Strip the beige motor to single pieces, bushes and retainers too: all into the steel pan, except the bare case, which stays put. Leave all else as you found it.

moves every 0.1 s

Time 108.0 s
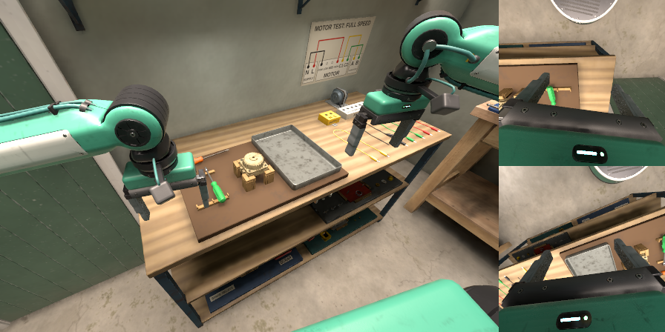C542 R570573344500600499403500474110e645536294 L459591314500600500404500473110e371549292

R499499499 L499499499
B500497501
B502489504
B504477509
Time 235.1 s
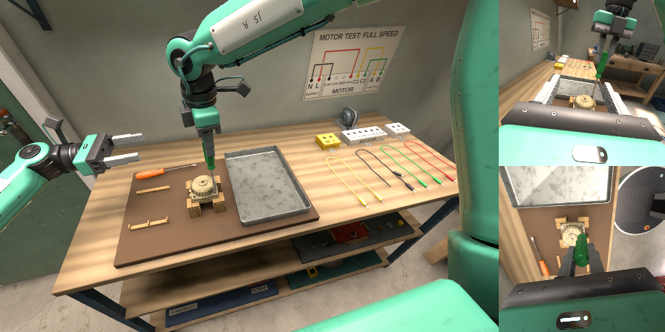C542 R474581351500600500530500405021e553486319 L428581356596500526526500404075e353599253

R502503499500467500500
R502501500500445500500
R501500500500441500500
R501499500500441500500
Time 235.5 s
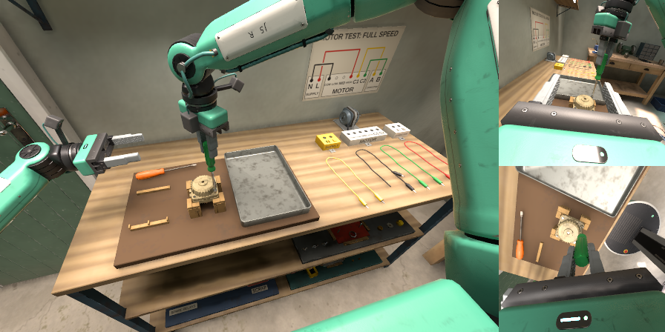C542 R474582351500600500582500442021e558493326 L428581356596500526526500404075e353599253

R500499499500441500500
R500499499500441500500
R500499499500441500500e506522515
R500499499499441500500
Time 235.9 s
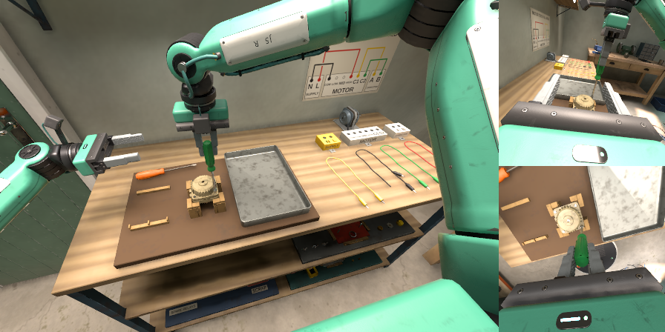C542 R474582351501600500597499526021e562503333 L428581356596500526526500404075e353599253

R500499498499442500500
R501499498499442500500e504519511
R501499498499441501500
R501500497499441500500
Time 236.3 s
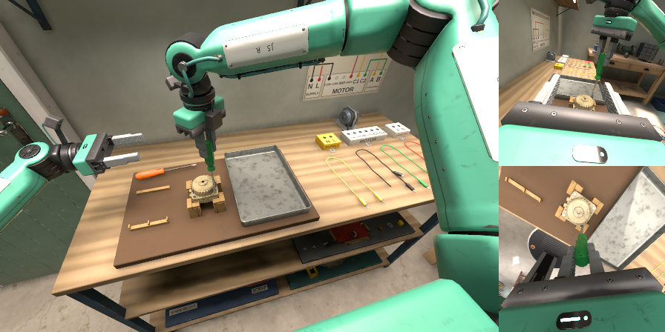C542 R473582351501600500543500590021e564510337 L428581356596500526526500404075e353599253

R501500498500441500500e502518509
R501500498499441500500
R501499498499441500500
R501499498500441500500e501516507
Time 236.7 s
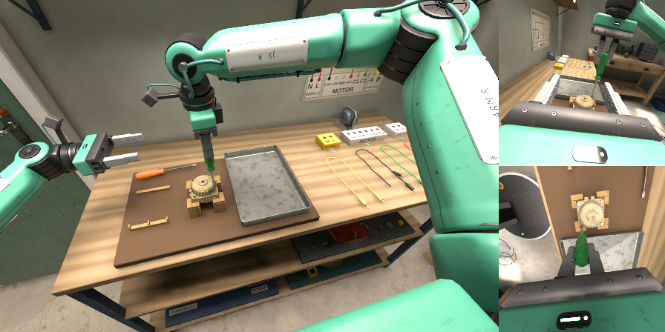C542 R473582351501600501458500591021e565518341 L428581356596500526526500404075e353599253

R502499498499441500500
R502499498500441500500
R502499498500441500500e501515506
R502499499499441500500
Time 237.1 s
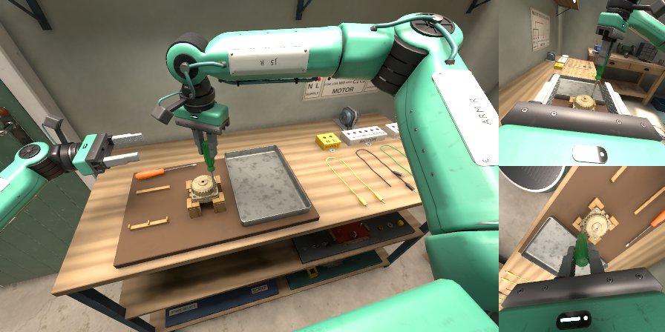C542 R474582350501600501404500527021e566524343 L428581356596500526526500404075e353599253

R502499499499441500500e499514505
R502499499500441500500
R502499499500441500500e500512504
R502499499500441500500
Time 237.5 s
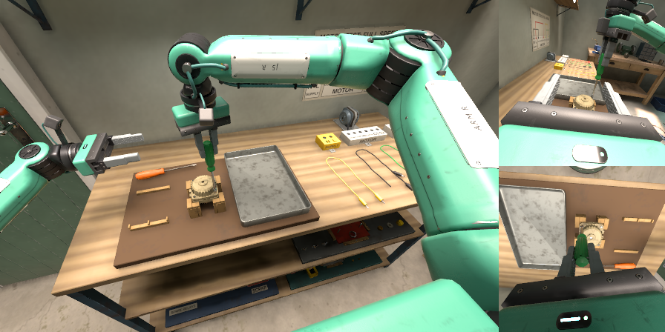C542 R474582351500600501418501443021e566529345 L428581356596500526526500404075e353599253

R501498499500449500500
R501493499500489500500
R501487499499531501500e498487496
R501489498500552501500
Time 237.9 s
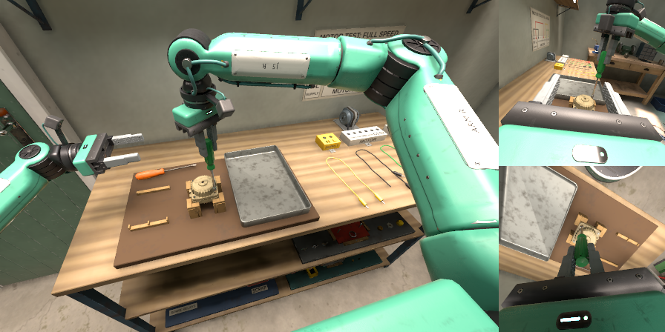C542 R474580351500600500430500428021e566529345 L428581356596500526526500404075e353599253

R500495498500556500500
R500499499499557500500
R500500499499557500500e498488496
R501499499500556501500
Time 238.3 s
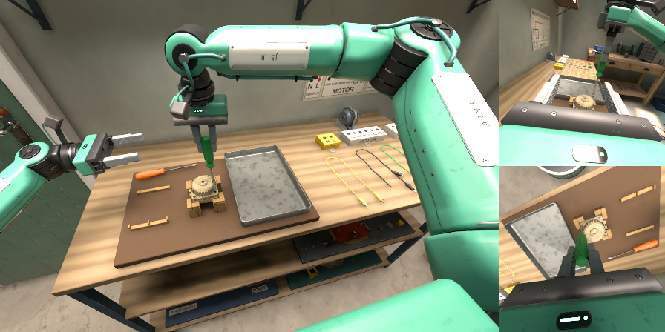C542 R474579350501600500400501504021e566523343 L428581356596500526526500404075e353599253

R501498499501556500500
R501498500500557500500e497487495
R500499500500557501500
R501499500500557501500
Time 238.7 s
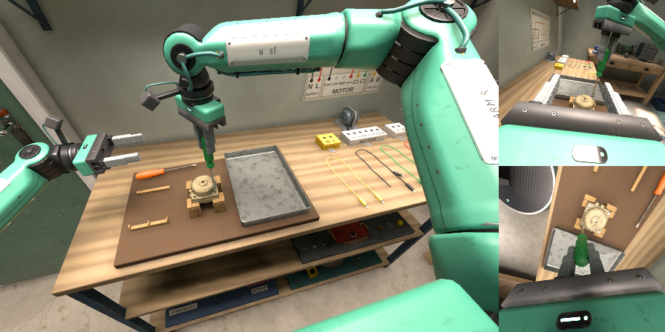C542 R473579351501600500436500577021e565517341 L428581356596500526526500404075e353599253

R502499500500557500500e497487494
R501498500500556500500
R501499499500556500500e496485492
R501499500500557501500
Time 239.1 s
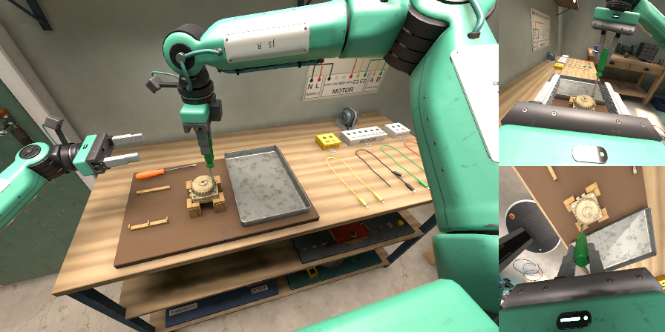C542 R473579351501600499514500599021e564511338 L428581356596500526526500404075e353599253

R502499500500557501500
R503499500500556500500e495483491
R502499500500556500500
R501498500500557500500
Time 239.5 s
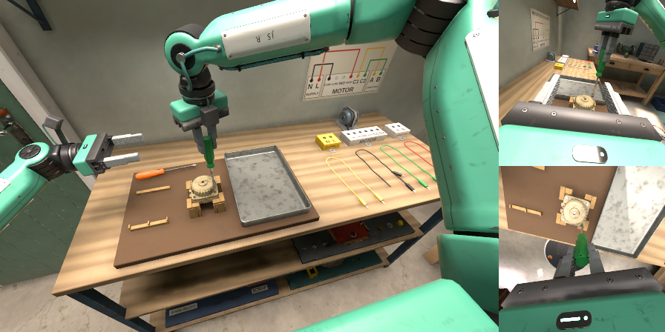C542 R473579351500600499583500556021e563504333 L428581356596500526526500404075e353599253

R502499499500553500500
R503499499500533500500
R502499499500512500500
R501499499500502500500
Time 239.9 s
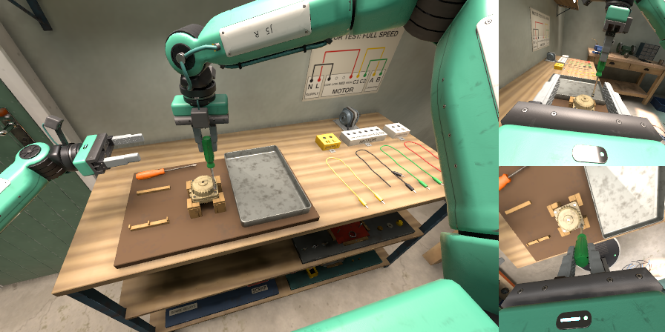C542 R474579351500600499600500508021e561499331 L428581356596500526526500404075e354599253

R501499500
R501500500500504501500e498498498
R502505500500523501500
R502510500500536500500
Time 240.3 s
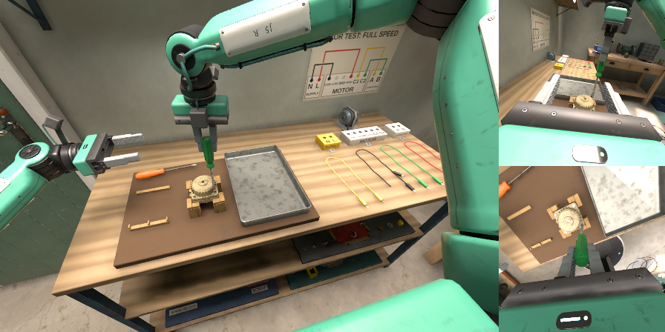C542 R474580351499600499600501494021e561498329 L428581356596500526526500404075e353599253

R502508499500507500500
R501503499501468500500
R501501500500447500500
R500500500500443500500e505521514
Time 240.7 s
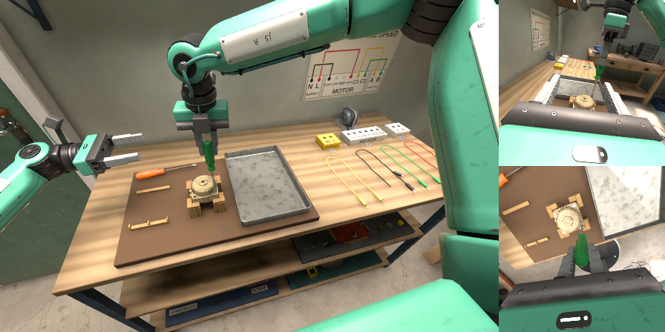C542 R474582352500600500598500520022e561502332 L428581356596500526526500404075e353599253

R500499499500443500500
R500499498500444500500
R501499498500444501500e504519511
R501499498500443501500
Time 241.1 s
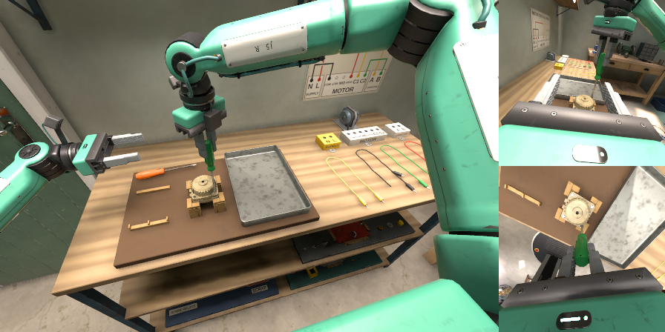C542 R473582351501600500551500586021e563509336 L428581356596500526526500404075e354599253

R501499498500443500500
R501499499500444500500e502517509
R501499499499444500500
R501499498500443500500
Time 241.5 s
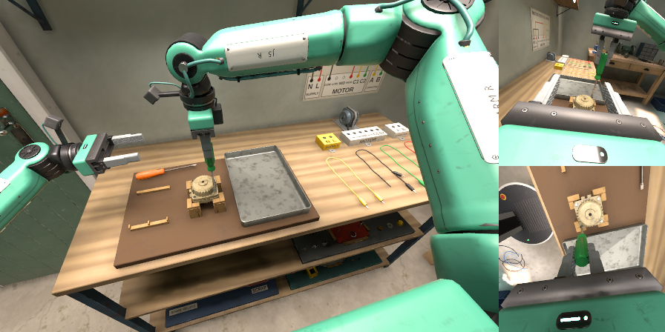C542 R473582351501600500470500595021e565516340 L428581356596500526526500404075e354599253

R502499498500443500500e501515506
R502499498500444500500
R502499499500444500500
R502500499500443500500e501514506
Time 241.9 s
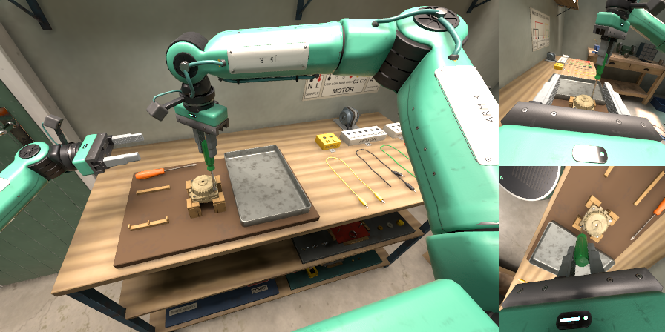C542 R474582351501600501409500542021e566522343 L428581356596500526526500404075e353599253

R502500499500443500500
R502499498500443500500
R502499499500443500500e500513504
R502499500500444500500
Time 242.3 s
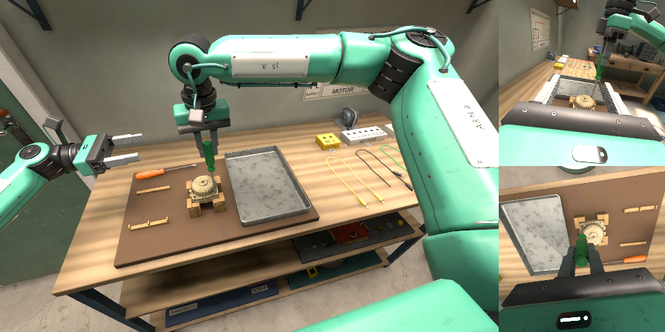C542 R474582351500600500409500460021e566527344 L428581356596500526526500404075e353599253

R501498500501444500500
R501498499501448500500e499510503
R501493499
R501486499500500500500
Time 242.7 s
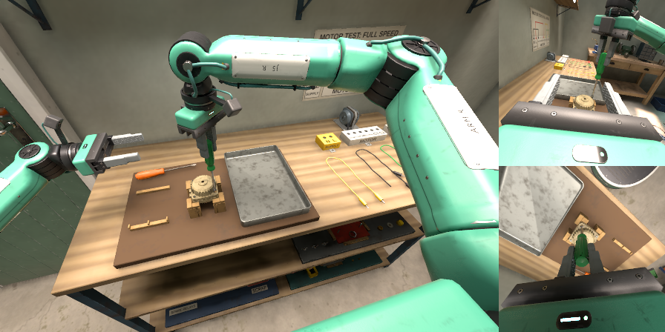C542 R474581351500600501453500412021e566530345 L428581356596500526526500404075e353599253

R501484499500528500500
R501486498500548500500
R499490498500556500500e496484495
R496492498500558501500e494482494
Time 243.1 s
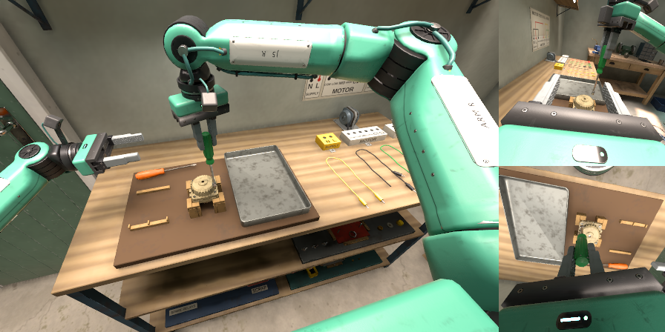C542 R474576351501600501412501453021e566525344 L428581356596500526526500404075e353599253

R493496497500558501500e491485495
R491498496499558500500e488486495
R488499496500558500500e485486495
R485499496500558501500e483486494
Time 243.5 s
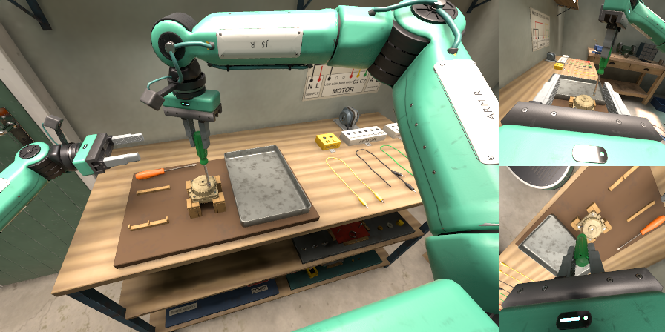C542 R469575350501600500407501536021e561517341 L428581356596500526526500404075e353599253

R484499495500558501500e482486493
R485499495500558500500e482486493
R487499496500558500500e482486492
R488499496500558501500e484485491
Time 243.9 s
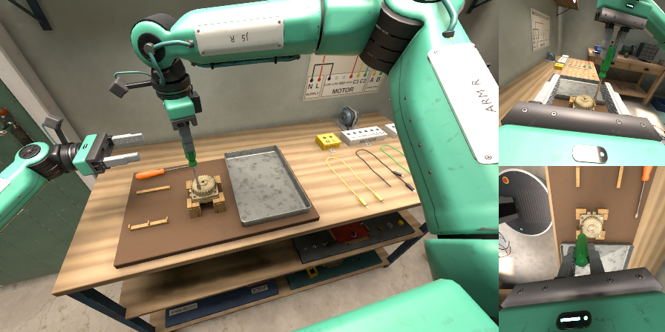C542 R462575348501600499466501594021e554511338 L428581356596500526526500404075e354599253

R490499497500558501500
R493498498500558500500
R497498499500559500500
R499500499501558500500e492483488
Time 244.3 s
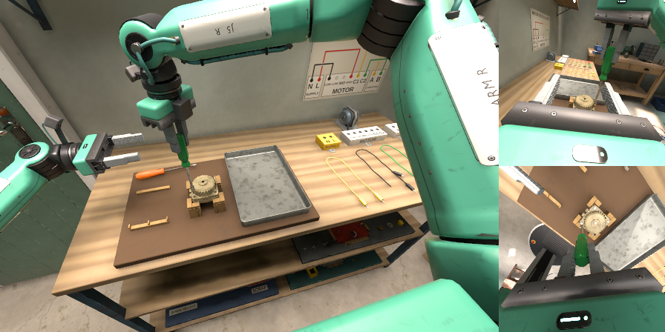C542 R459575348501600499550501587021e549504333 L428581356596500526526500404075e354599253

R501503499501558501500
R502507499500558501500e492484487
R503510500499558500500
R502509500500554500500
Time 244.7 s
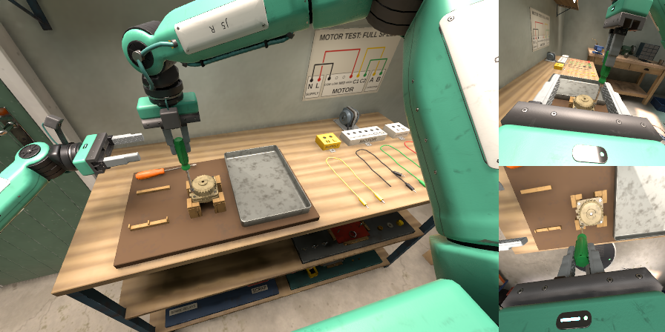C542 R459578348500600499598500519021e546496327 L428581356596500526526500404075e353599253

R502505500500534500500
R502501499500513500500
hold
hold
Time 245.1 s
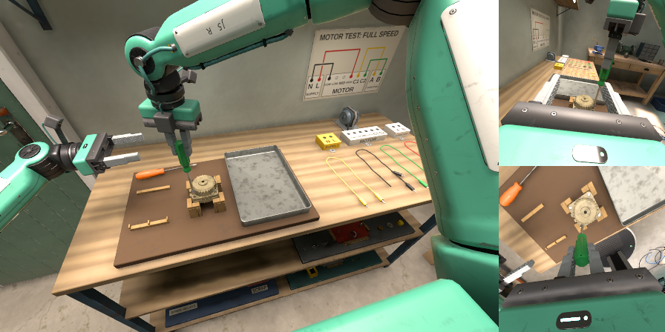C542 R459579348500600499599500488021e544494325 L428581356596500526526500404075e354599253

R502506499500519500500
R502511498500531500500
R501508498500502500500
R500502499501464500500e504514513
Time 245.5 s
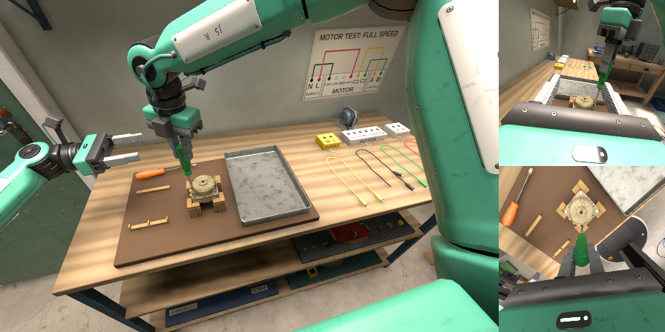C542 R459582347500600500595500470021e543493325 L428581356596499526526500404075e354599254

R501501500500444500500
R501499500500441500500e508522518
R501499499500440501500
R500499498500439500500
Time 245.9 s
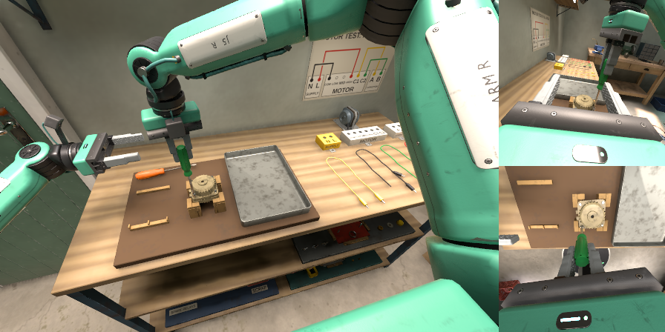C542 R459583347501600500586500551021e547502331 L428581356596500526526500404075e354599253

R500499498500440500500e504520514
R501499498499441500500
R501499498499441500500
R501499498499441500500e503520511
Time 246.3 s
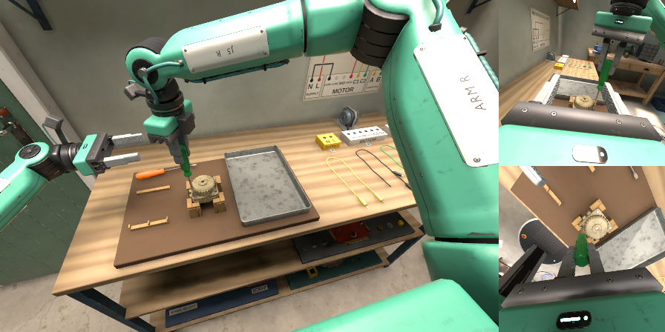C542 R458583347501600500515500599021e549510337 L428581356596500526526500404075e354599253

R502499498499441500500
R502499497500441500500
R502499498500441500500e502518509
R502499498499441500500
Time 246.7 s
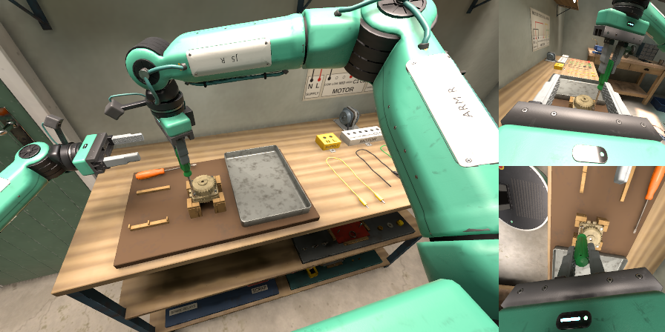C542 R458583347501600501434500575021e550517340 L428581356596500526526500404075e354599253

R502499499499441500500e501516507
R502499498500441500500
R502499498500441500500
R502499499500440500500e500515506
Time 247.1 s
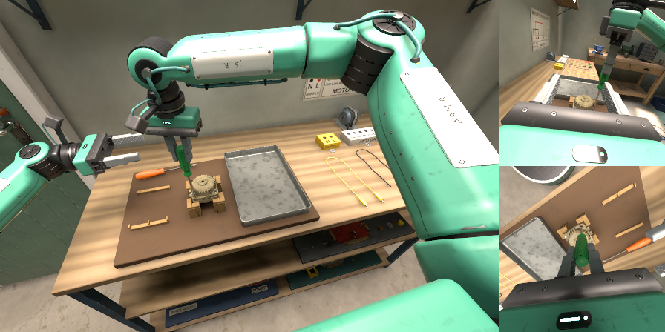C542 R459583347500600501400500498021e551523343 L428581356596500526526500404075e354599253

R502499499500440500500
R502499499500441500500
R501499500500441500500e499514504
R501499500500445500500
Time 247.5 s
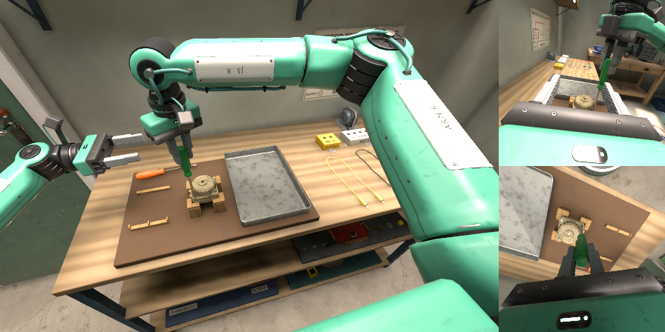C542 R459583347500600501438500421021e552529345 L428581356596500526526500404075e353599253

R501499499500465500500
hold
R501499499500498501500
hold
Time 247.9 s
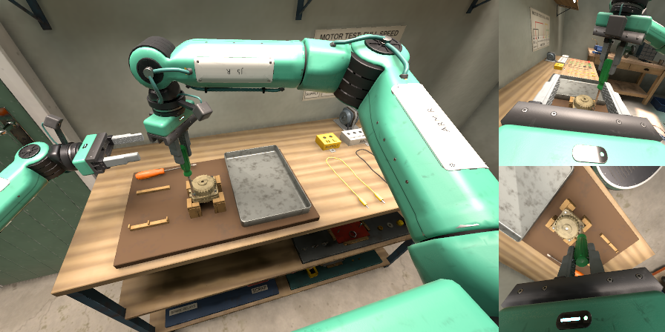C542 R459583347500600501465501406021e552530345 L428581356596500526526500404075e353598253

R501498499500504501500
R501492499500524500500
R501487499500546500500e498485495
R501490498500556501500e499484495
